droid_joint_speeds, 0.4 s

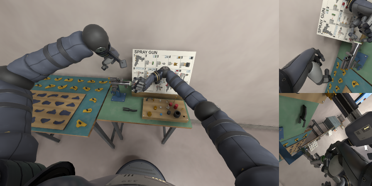R joints 63 8 -57 51 135 -92 167, 535 109 1018, -1 100 7, -95 1 -30, 6, tips 15 32 107, 18 61 109, 7 45 63, -10 43 56, -22 42 51. L joints 91 46 -70 117 52 -101 29, 548 226 1122, 17 50 -85, -94 33 0, 18, tips 17 -24 106, 17 -70 107, 6 -43 75, -10 -40 66, -22 -39 60. Torso joints 684. Base. Camera 128 9 1394, 67 8 -74, 12 -99 0

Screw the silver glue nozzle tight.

[0.00, 0.00, 0.00, 0.01, 0.00, 0.01, 0.01, 0.83, 0.000, -0.020, 0.002, -0.003, 0.027, -0.002, 0.000, 0.000, 0.005, 0.001, -0.001, 0.003, -0.001, -0.003, 0.003, 0.00, -0.01, 0.00, 0.00, 0.00, -0.01, 0.00, 0.82, 0.000, 0.000, 0.000, 0.000, 0.000, 0.000, 0.000, 0.000, 0.000, 0.000, 0.000, 0.000, 0.000, 0.000, 0.000, 0.000, 0.000, 0.000, 0.000]
